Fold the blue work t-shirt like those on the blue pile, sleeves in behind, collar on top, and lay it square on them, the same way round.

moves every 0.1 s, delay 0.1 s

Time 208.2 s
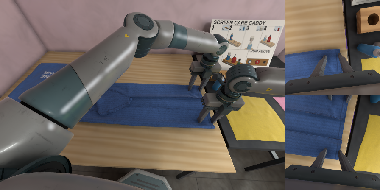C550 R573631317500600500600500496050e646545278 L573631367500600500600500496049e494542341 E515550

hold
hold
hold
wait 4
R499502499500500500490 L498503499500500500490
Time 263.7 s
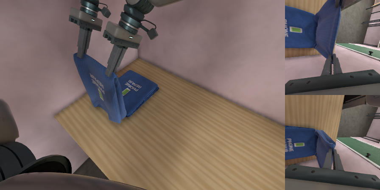C550 R467579340454585474446450432006e566498310 L430579370463585461469450419007e398506334 E515550

R516518516502501499500 L515518516502502499500
R517519517e503514507 L516519517e523510515
R518519518 L517519518502502499500
R518519519501500499500 L518519519
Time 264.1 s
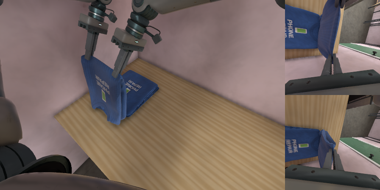C550 R471586345454585476445451432006e568502312 L434585375463585463468451419007e403509338 E515550

R518519519501500499500 L517519519502502500500
R517520518502500498500 L517519519502502499500
R517519518 L516519518502502499500
R516519517502500498500 L516519517503503499500
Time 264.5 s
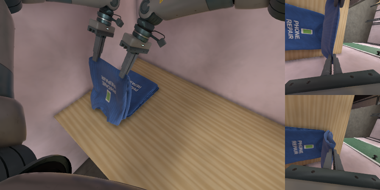C550 R477592352455586476445452432006e569507314 L439592382463586465466452419007e410512342 E515550

R516519517503500498500 L515518517503503499500
R515519516503500498500 L515518516504504498500e520512511
R515519515503500498500 L515518516e519513509
R515518515503500498500 L514518515504504498500e518512509
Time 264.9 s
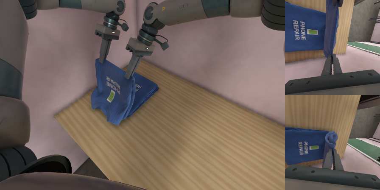C550 R481599358457588478444455430006e569512316 L444598388463587468463455419007e416517346 E515550

R514518514503500498500 L513517515e518513508
R513517514503500498500 L513517514503504499500
R512516513503500498500 L512516513503503499500
R512515512502501498500 L512515512503503499500
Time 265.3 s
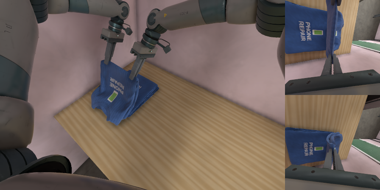C550 R486605363458589481443458429006e570516318 L448605393464589472460458419007e420520348 E515550

R512515512502501498500 L511514512503503499500
R511513511502501498500 L510513511503503499500
R510512509502500498500 L509512510503502499500
R507508506 L507508506
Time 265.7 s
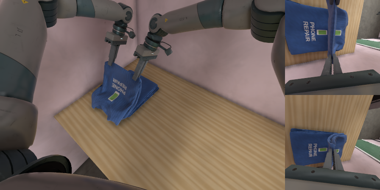C550 R489610367460590483442461428006e570519319 L452610397464590476457461419007e424523350 E515550

L504503503502501499500
L502500500
hold
hold
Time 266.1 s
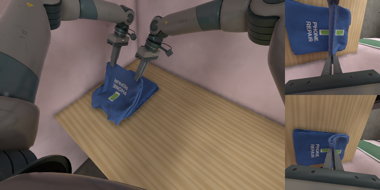C550 R491612369461591484442462428006e569521319 L453612399464591478456463418006e425525350 E515550

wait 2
R502498499 L501498499
R504498502501500499500 L503498502500501500500
R506497505 L506497505501502499500
R509497510502500499500 L510497509502503499500
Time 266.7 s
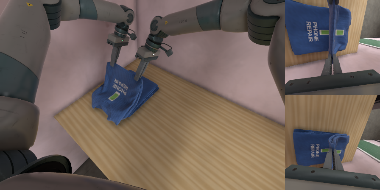C550 R491612369461591484442463428006e569520319 L453612399464591478455463418006e426525350 E515550

R512496513503500498500 L512496512502503499500
R514496515503500498500 L514497515503503498500
R516497517504500498500 L516497517503504498500
R517498518504500497500 L516497518504504498500
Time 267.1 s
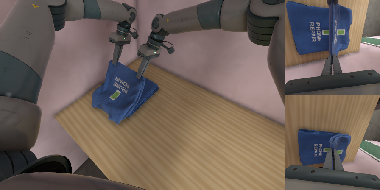C550 R494611373463592486441465427006e569521319 L457611403465592481453465419006e429526351 E515550

R517498519504500497500e494505502 L517498518504505498500
R517498519504500497500 L517499518505505497500
R516499518505500497500 L516500518505505497500
R516501518505501497500 L515501518505504497500
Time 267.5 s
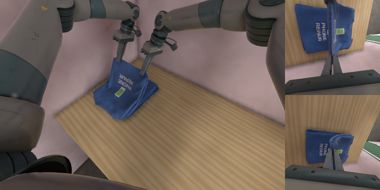C550 R499611380465593490441470425006e569521320 L462611410466593486448469420006e434528352 E515550

R515502517505501497500 L516502517505503497500
R515503515504500497500 L515503515505503497500
R513504513504500497500 L513503513504503497500
R511504511503500497500e499515504 L510503511503503498500
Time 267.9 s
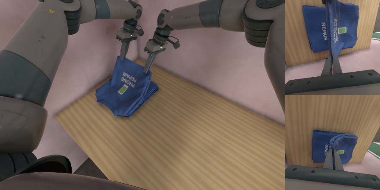C550 R504612386468595494439475424006e568522320 L467612416469595492444475421006e438530353 E515550

R508503508503500498500 L508503508503502498500
R506502505 L506501505
hold
hold
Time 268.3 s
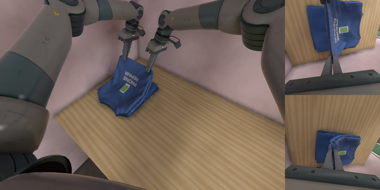C550 R506613389471596497439479424006e569525320 L469614419471596495442479422006e440531353 E515550

hold
hold
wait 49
R502502500 L501502500
R503505501 L503505501
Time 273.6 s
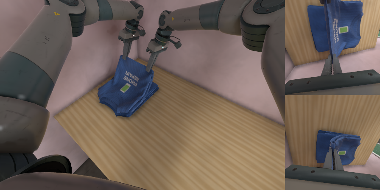C550 R507614390471596497439479423006e569525321 L470614419471596496442479422006e440532353 E515550

R504509502501500499500 L504509503501501500500
R505511503 L505511504501502500500
R506513505 L505514504
R507515506501501499500 L506515505502502499500
